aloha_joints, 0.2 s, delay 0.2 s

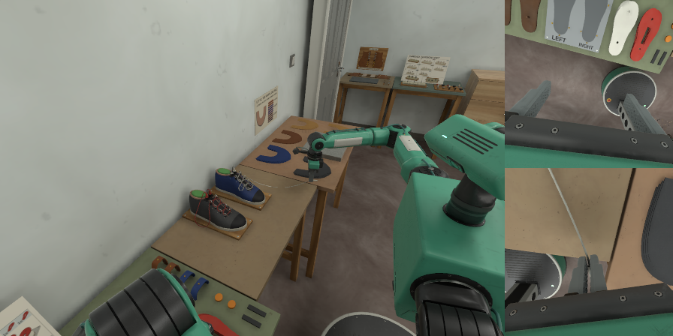R joints 84 82 -86 111 88 -87 15, 485 -478 66, 1 1 -100, 24 -97 0, 5. L joints 164 70 -139 94 112 -112 19, 455 532 368, 0 0 -100, 0 -100 0, 110. Torso joints 535. Base. Camera 314 599 817, 35 -76 -54, -91 -41 -2
[2.870, 1.229, -2.418, 1.647, 1.962, -1.954, 0.323, 1.00, 1.465, 1.427, -1.505, 1.936, 1.542, -1.522, 0.264, 0.05, 0.535, 0.000, 0.000, 0.000]

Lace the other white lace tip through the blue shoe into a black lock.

[2.865, 1.226, -2.419, 1.644, 1.963, -1.950, 0.321, 1.00, 1.480, 1.444, -1.446, 1.968, 1.586, -1.558, 0.659, 0.00, 0.535, 0.000, 0.000, 0.000]
